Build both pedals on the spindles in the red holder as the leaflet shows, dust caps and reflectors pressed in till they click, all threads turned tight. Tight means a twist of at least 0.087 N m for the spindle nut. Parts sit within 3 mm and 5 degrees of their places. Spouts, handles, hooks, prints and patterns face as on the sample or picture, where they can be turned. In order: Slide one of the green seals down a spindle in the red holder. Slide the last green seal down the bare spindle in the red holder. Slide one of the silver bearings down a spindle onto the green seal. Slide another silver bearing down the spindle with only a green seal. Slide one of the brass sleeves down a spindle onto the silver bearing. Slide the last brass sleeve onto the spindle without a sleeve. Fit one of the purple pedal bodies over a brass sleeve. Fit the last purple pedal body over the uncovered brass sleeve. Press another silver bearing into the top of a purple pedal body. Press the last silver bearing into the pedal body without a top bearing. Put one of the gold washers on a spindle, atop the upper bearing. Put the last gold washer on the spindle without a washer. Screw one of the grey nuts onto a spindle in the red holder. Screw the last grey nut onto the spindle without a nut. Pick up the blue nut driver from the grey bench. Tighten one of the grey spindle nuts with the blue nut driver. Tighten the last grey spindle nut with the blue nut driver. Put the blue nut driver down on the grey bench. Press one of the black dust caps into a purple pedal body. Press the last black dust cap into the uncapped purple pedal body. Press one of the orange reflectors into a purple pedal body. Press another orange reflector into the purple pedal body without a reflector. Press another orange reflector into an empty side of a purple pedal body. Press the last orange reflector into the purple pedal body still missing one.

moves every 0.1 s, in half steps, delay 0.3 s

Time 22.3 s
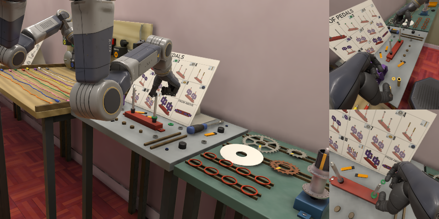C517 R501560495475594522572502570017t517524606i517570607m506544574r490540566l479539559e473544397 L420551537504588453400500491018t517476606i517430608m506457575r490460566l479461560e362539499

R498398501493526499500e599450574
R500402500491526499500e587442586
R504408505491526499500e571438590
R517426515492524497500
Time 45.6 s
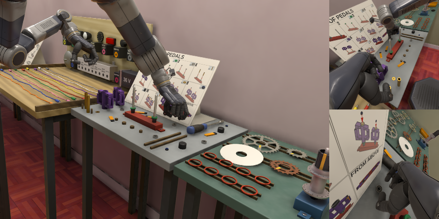C517 R519591507500600500583500444016t517525606i517569607m507543574r490540566l479539559e492523446 L420551537504588453400500491018t517476606i517430608m506457575r490460566l479461560e362539499

hold
R500506496
R500514496
R500522496
R501526497
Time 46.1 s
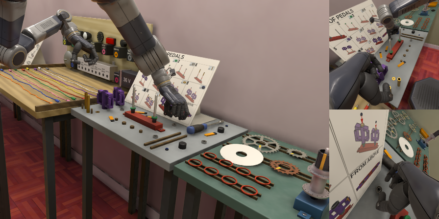C517 R519592507500600500583500444016t517525606i517569607m507543574r490540566l479539559e492523446 L420551537504588453400500491018t517476606i517430608m506457575r490460566l479461560e362539499

R501524497
R501518497t501504500i500496500
R499512498t501505500
R500506496i501495500
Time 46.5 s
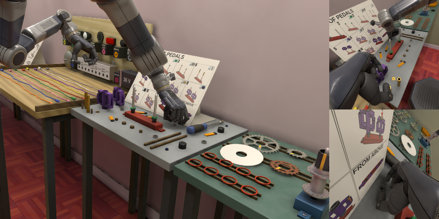C517 R520597506500600500583500444016t517525606i517569607m507543574r490540566l479539559e490523447 L420551537504588453400500491018t517476606i517430608m506457575r490460566l479461560e362539499

R501502497i500495500
hold
Rt500501500i500496501
Rt500502500i500496501
